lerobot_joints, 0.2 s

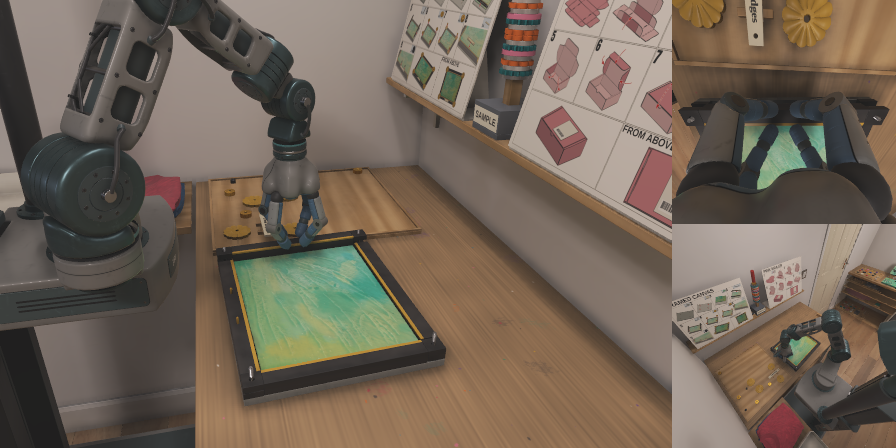R joints 78 -114 23 113 0 44 78, 390 48 58, 0 0 -100, 74 -68 0, 29, tips 0 -24 155, 24 0 155, 0 24 155, -25 0 156. Torso joints 561. Base. Camera 256 -844 520, 21 87 -44, 97 -23 1
{"j1.pos": 77.8, "j2.pos": -113.5, "j3.pos": 23.0, "j4.pos": 112.8, "j5.pos": 0.2, "j6.pos": 43.9, "j7.pos": 78.0, "grip.pos": 18, "thumb_x.pos": 0.0, "thumb_y.pos": -23.8, "thumb_z.pos": 155.1, "index_x.pos": 24.0, "index_y.pos": 0.0, "index_z.pos": 155.5, "middle_x.pos": 0.0, "middle_y.pos": 24.5, "middle_z.pos": 155.5, "ring_x.pos": -24.7, "ring_y.pos": 0.0, "ring_z.pos": 155.6, "t1.pos": 560.7, "forward.pos": 0.0, "left.pos": 0.0, "turn_left.pos": 0.0}

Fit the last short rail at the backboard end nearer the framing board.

{"j1.pos": 77.7, "j2.pos": -113.5, "j3.pos": 24.3, "j4.pos": 113.3, "j5.pos": 0.1, "j6.pos": 42.3, "j7.pos": 78.3, "grip.pos": 9, "thumb_x.pos": 0.0, "thumb_y.pos": -4.8, "thumb_z.pos": 145.1, "index_x.pos": -5.5, "index_y.pos": 0.0, "index_z.pos": 137.5, "middle_x.pos": 0.0, "middle_y.pos": -5.6, "middle_z.pos": 137.4, "ring_x.pos": 6.2, "ring_y.pos": 0.0, "ring_z.pos": 137.5, "t1.pos": 560.6, "forward.pos": -0.1, "left.pos": 0.0, "turn_left.pos": 0.0}
